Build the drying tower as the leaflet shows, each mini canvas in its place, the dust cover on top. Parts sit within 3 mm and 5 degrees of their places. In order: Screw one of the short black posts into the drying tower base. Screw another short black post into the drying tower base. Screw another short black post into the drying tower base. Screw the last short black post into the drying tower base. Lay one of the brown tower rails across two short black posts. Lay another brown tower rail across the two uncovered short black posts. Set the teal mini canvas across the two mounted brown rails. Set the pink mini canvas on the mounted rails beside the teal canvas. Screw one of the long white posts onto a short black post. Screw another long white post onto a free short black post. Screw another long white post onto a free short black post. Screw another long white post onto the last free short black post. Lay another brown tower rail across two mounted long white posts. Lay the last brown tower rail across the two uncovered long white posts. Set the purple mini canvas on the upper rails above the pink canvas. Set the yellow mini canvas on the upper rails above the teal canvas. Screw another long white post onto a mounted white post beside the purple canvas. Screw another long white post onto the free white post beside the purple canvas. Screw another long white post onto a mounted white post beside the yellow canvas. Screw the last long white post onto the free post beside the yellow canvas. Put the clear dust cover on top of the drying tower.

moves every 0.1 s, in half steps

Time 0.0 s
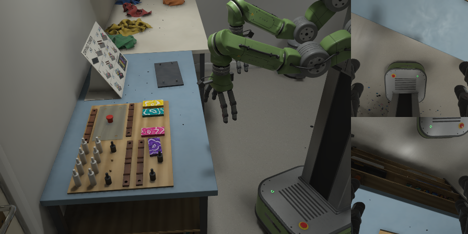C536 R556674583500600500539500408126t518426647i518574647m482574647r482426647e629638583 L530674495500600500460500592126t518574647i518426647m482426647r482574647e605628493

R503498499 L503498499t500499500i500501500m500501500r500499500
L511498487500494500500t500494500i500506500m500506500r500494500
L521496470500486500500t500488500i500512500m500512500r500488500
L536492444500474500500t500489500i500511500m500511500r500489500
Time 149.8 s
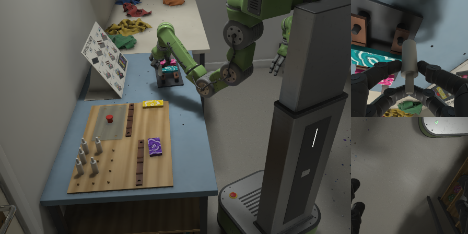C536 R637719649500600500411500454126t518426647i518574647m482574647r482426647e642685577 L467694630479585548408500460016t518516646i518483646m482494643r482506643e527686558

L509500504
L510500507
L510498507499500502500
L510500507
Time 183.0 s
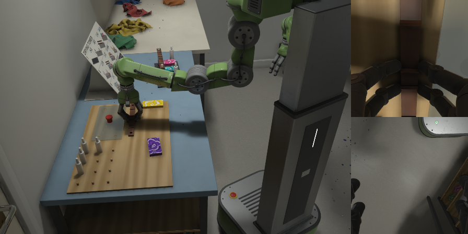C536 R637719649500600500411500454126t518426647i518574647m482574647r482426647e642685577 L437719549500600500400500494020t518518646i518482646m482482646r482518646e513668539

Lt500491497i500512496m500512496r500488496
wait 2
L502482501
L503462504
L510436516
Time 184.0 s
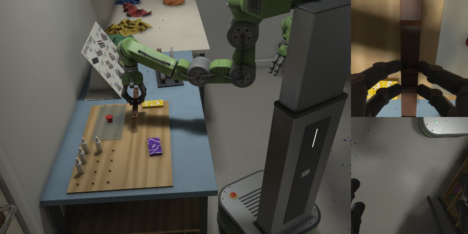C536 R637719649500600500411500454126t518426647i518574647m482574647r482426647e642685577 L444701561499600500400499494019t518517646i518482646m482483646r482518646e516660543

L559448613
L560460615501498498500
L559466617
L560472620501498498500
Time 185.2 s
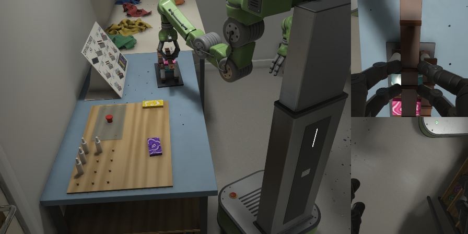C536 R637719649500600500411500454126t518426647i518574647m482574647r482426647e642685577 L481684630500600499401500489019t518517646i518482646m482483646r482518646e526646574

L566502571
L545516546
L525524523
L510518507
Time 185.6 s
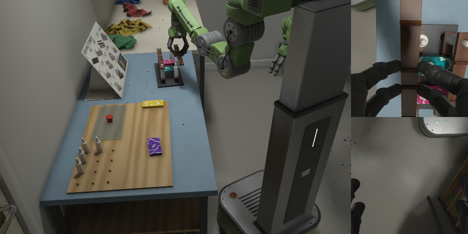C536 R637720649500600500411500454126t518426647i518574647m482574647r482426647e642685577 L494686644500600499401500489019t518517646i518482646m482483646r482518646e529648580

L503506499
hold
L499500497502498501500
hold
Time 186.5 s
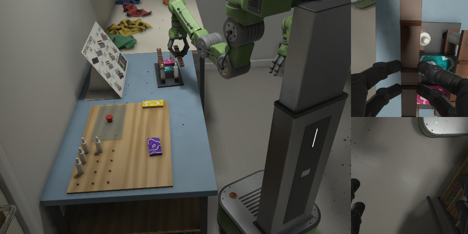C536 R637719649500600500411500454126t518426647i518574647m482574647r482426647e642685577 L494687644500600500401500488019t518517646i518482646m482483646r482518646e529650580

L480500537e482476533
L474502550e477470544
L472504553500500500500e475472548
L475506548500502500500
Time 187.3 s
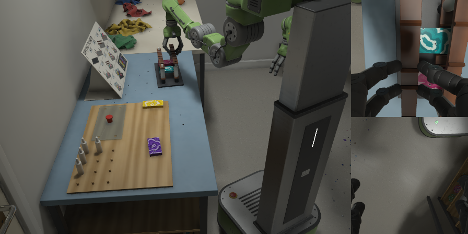C536 R637719649500600500411500454126t518426647i518574647m482574647r482426647e642685577 L486691658500600499400500490019t518517646i518482646m482483646r482518646e522644592

L502516496
L501516498
L501516498
L501514498
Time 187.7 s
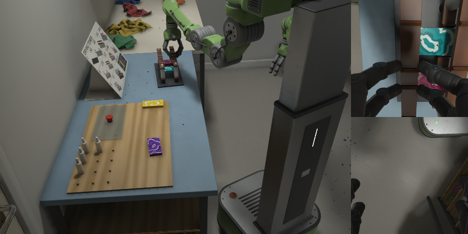C536 R637720649500600500411500454126t518426647i518574647m482574647r482426647e642685577 L486694658500600499400500490019t518517646i518482646m482483646r482518646e522646592

L502510496
hold
L501500498
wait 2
Lt500496499i500506498m500505499r500494498
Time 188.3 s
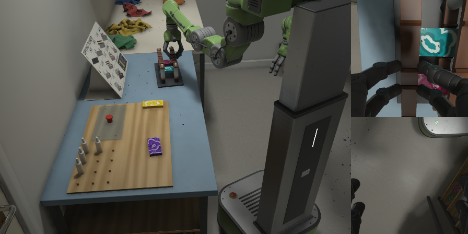C536 R637720649500600500411500454126t518426647i518574647m482574647r482426647e642685577 L486696658500600499401500490019t518517646i518482646m482483646r482518646e523647592

L499496497t500501500i500501500m500501500r500499500
Li500499500m500499500r500501500
L502492496t500501500i500498500m500499500r500502500
L502478496t500502500i500498500m500498500r500502500
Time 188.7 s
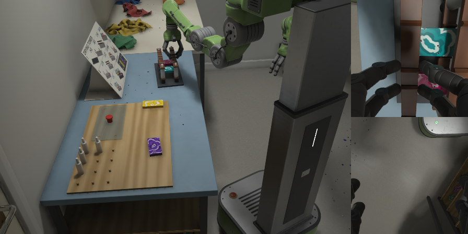C536 R637720649500600500411500454126t518426647i518574647m482574647r482426647e642685577 L486696658500600499400500490023t518519646i518481646m482481646r482520646e522647592

L500462491t500503500i500497500m500497500r500503500
L492450470500496500500t500509500i500492500m500491500r500508500
L483448443500490500500t500513500i500486500m500486500r500514500
L469464407501482498500t500517500i500482500m500483500r500518500
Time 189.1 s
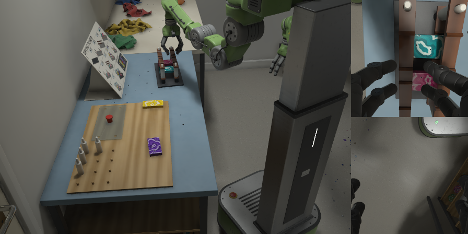C536 R637720649500600500411500454126t518426647i518574647m482574647r482426647e642685577 L485688655500600499401500488035t518526646i518475646m482475646r482525646e522643588

L459484383499476497500t500518500i500481500m500481500r500519500e497500423
L454504369498470499500t500518500i500481500m500481500r500519500
L452514368498466499500t500517500i500482500m500481500r500518500
L452522368498462499500t500517500i500482500m500482500r500518500
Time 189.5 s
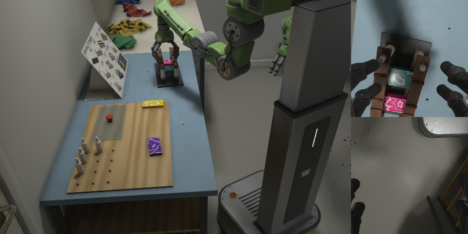C536 R637720649500600500411500454126t518426647i518574647m482574647r482426647e642684577 L476686628500600500405500468086t518551647i518450647m482450647r482551647e522646571

L453522371498460499500i500485500m500485500r500514500
L454524369497456501500t500508500i500491500
L458524367497454501500
L460524366498454499500
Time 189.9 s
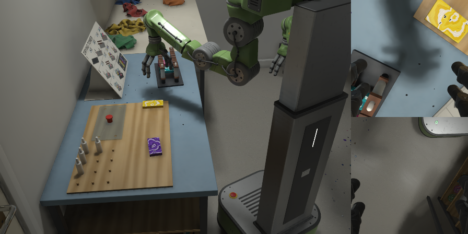C536 R637720649500600500411500454126t518426647i518574647m482574647r482426647e642684577 L466691602500600500419500441113t518564647i518435647m482435647r482564647e524652557

L462524366498454499500r500501500
L465524365498452499500
L467524365497452501500
L475524364497452501500
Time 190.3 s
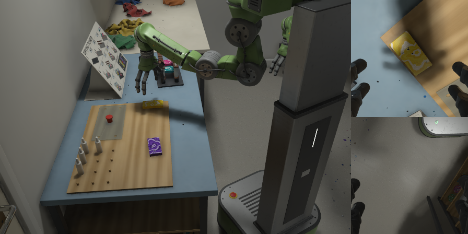C536 R637719649500600500411500454126t518426647i518574647m482574647r482426647e642685577 L459695575500600501443501418114t518565647i518435647m482435647r482565647e525657546

L482524363497452501500
L489522362498454499500
L493522361498454499500
L502524361497456501500
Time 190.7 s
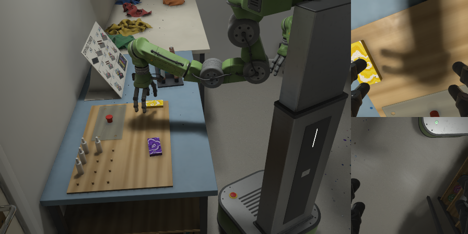C536 R637719649500600500411500454126t518426647i518574647m482574647r482426647e642685577 L455700547501600501472501404114t518565647i518435647m482435647r482565647e528661537

L511524361497460501500
L521524364500464500500
L529522365500466500500
L535522371497468501500
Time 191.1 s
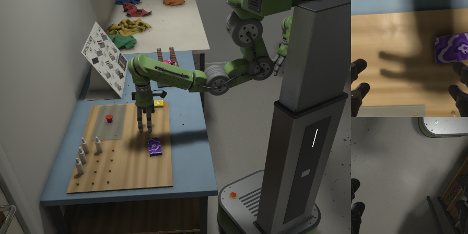C536 R637719649500600500411500454126t518426647i518574647m482574647r482426647e642685577 L459705519500600501499501400114t518565647i518435647m482435647r482565647e531666530

L538520383497474501500
L535516408498482499500
L527512435498488499500
L514506467
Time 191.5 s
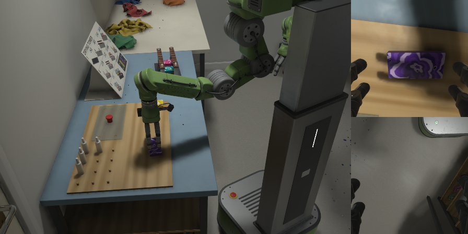C536 R637719649500600500411500454126t518426647i518574647m482574647r482426647e642685577 L465708501500600501513501401114t518565647i518435647m482435647r482565647e534668526

L505502489
hold
hold
hold
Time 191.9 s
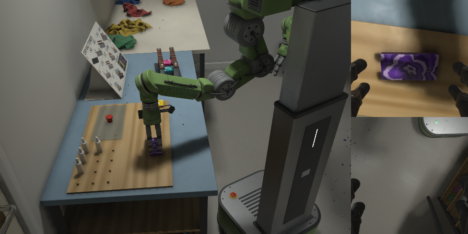C536 R637719649500600500411500454126t518426647i518574647m482574647r482426647e642685577 L466709498500600500514500401114t518565647i518435647m482435647r482565647e534668525

hold
hold
L500500500
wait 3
L502508501
L500520500500498500500
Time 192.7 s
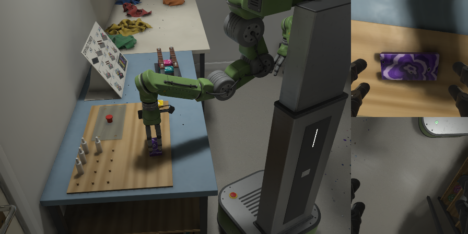C536 R637719649500600500411500454126t518426647i518574647m482574647r482426647e642685577 L466710499500600500514500401114t518565647i518435647m482435647r482565647e534669525

L500534500
L500540500500498500500
L502536501
L500526500
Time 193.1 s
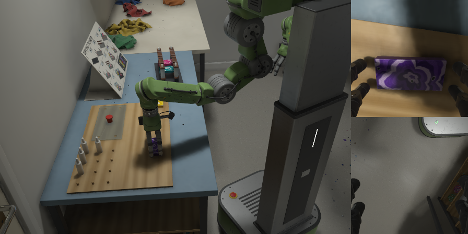C536 R637719649500600500411500454126t518426647i518574647m482574647r482426647e642685577 L465717499500600500516500401114t518565647i518435647m482435647r482565647e535673526

hold
L503504499
hold
hold
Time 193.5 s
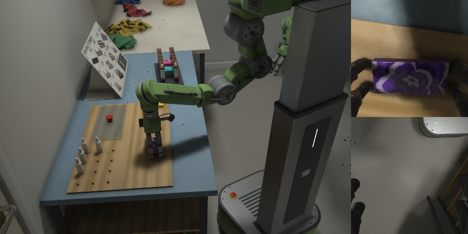C536 R637719649500600500411500454126t518426647i518574647m482574647r482426647e642685577 L465719499500600500515500401114t518565647i518435647m482435647r482565647e535674526

Lt500497500i500502500m500502500r500498500
Lt500491500i500508500m500507500r500492500
Lt500488500i500511500m500511500r500488500
Lt500494500i500502500m500502500r500498500
Lt500500501i500504501m500504501r500496501
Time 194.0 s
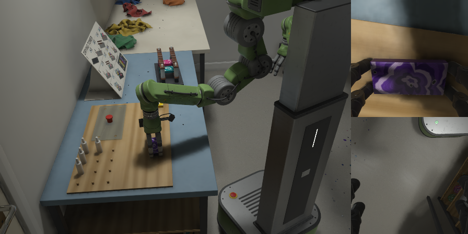C536 R637719649500600500411500454126t518426647i518574647m482574647r482426647e642685577 L465719499500600500515500401097t518556647i518442647m482442647r482557647e535674526

Lt500497501i500510501m500509501r500491501
Lt500494501i500514501m500513501r500487501
Li500511501
Lm500510501
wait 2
L501480503
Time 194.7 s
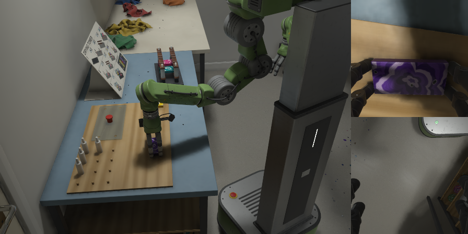C536 R637719649500600500411500454126t518426647i518574647m482574647r482426647e642685577 L465719499500600500516500401096t518556647i518444647m482444647r482556647e535674526

L498462513500502500500
L490450540500506500500
L481448573500512500500
L475454603500520500500
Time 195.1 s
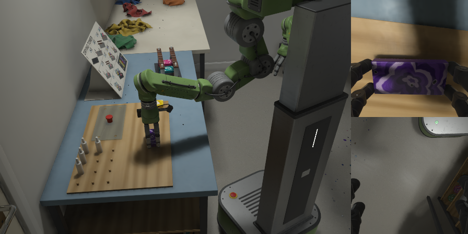C536 R637719649500600500411500454126t518426647i518574647m482574647r482426647e642685577 L463710506500600500511500401096t518556647i518444647m482444647r482556647e534670527

L475464621500526500500
L478470629500528500500
L483470632502532501500
L488470632502536501500
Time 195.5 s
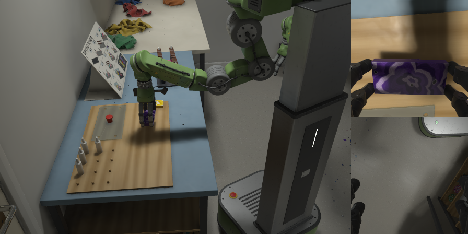C536 R637719649500600500411500454126t518426647i518574647m482574647r482426647e642685577 L459704532500600499491499400096t518556647i518444647m482444647r482556647e531666533

L491470629503538499500
L497470632503538499500
L499470631502540501500
L505470633502542501500
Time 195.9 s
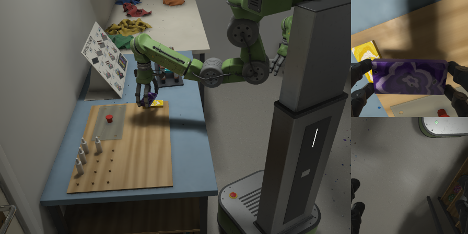C536 R637719649500600500411500454126t518426647i518574647m482574647r482426647e642685577 L457698560500600499465499406096t518556647i518444647m482444647r482556647e527661541

L507470632502544501500
L511470630503544499500
L514470629503544499500
L515468629502544501500
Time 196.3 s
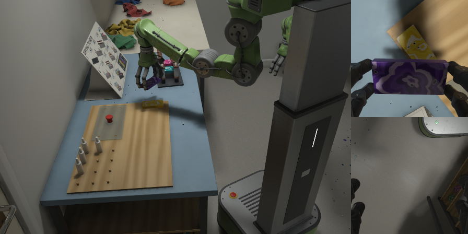C536 R637719649500600500411500454126t518426647i518574647m482574647r482426647e642685577 L459692587501600499438499422096t518556647i518444647m482444647r482556647e522655551

L520470629502544501500
L522470630503544499500
L523470628504544500500
L525468628504542502500
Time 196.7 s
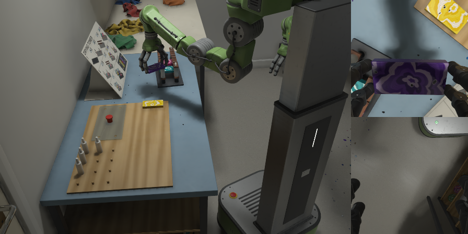C536 R637719649500600500411500454126t518426647i518574647m482574647r482426647e642685577 L464686614501600499417500445096t518556647i518444647m482444647r482556647e518649566

L527470628502540501500
L527470628502536501500
L529472629502534501500
L530478627504532502500
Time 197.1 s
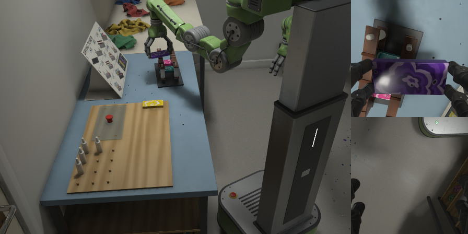C536 R637719649500600500411500454126t518426647i518574647m482574647r482426647e642685577 L468681637500600498406500466096t518556647i518444647m482444647r482556647e515641583

L530486627504530502500
L527506615504524500500
L522524597504518500500
L514540562504510502500
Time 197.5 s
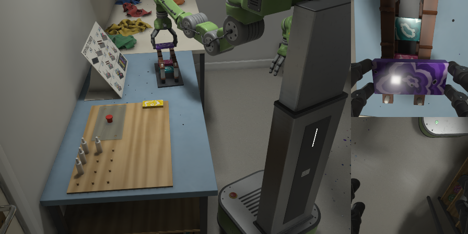C536 R637720649500600500411500454126t518426647i518574647m482574647r482426647e642685577 L475682665501600498401501486096t518556647i518444647m482444647r482556647e514633600

L507540532504504502500
L501528507
L498510499
hold
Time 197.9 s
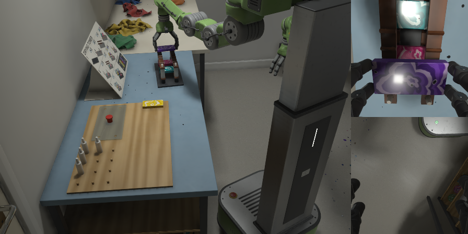C536 R637719649500600500411500454126t518426647i518574647m482574647r482426647e642684577 L476688669500600499401500488096t518556647i518444647m482444647r482556647e514634603

hold
hold
hold
L500498496
L499498493
